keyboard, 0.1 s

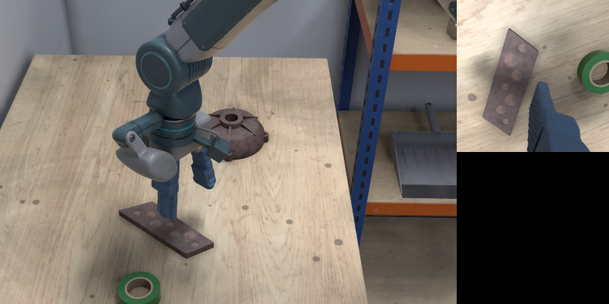R -86 717 764, -7 100 -5, -62 -8 -78, 70. Camera 1705, 0 62 78, 100 0 0

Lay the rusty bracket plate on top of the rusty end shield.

> a1 s3
